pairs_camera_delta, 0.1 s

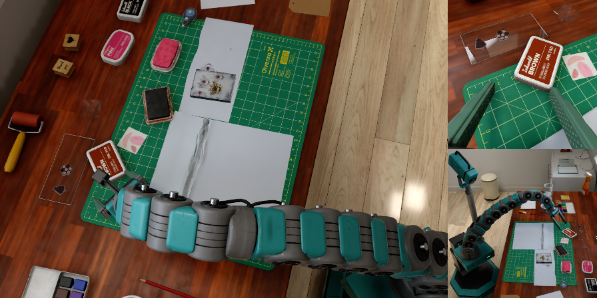R -248 87 1071, -43 -13 89, 70 -67 24, 80. Camera 1794, -4 -39 -92

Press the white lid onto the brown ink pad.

position x=-1 y=-10 z=+3 rotation rx=+4.8 ry=-0.9 rz=+7.2
